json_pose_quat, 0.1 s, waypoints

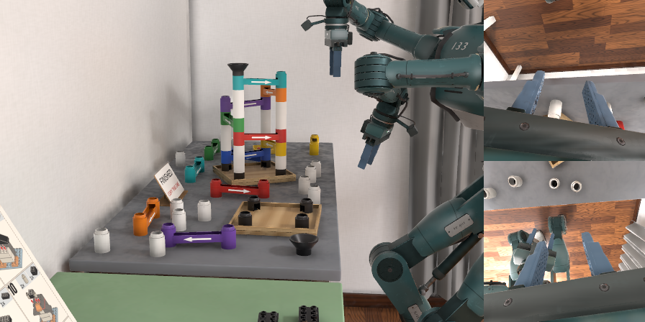R 370 -239 321, 0 0 -100, 0 -100 0, 46. L 293 -145 75, 29 -18 -94, 51 86 0, 52. Base. Camera 704 1654 486, -3 -98 -22, -100 4 -1
{"right": {"position": [0.370, -0.239, 0.321], "rotation": [0.000, 1.000, 0.000, 0.001], "gripper": 0.046}, "left": {"position": [0.293, -0.145, 0.075], "rotation": [0.166, 0.258, 0.950, -0.048], "gripper": 0.052}, "base": [0.000, 0.000, 0.000]}

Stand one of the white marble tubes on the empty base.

{"right": {"position": [0.371, -0.239, 0.321], "rotation": [0.000, 1.000, 0.000, 0.000]}, "left": {"position": [0.294, -0.145, 0.075], "rotation": [0.167, 0.255, 0.952, -0.044]}, "base": [0.077, -0.010, -0.067]}
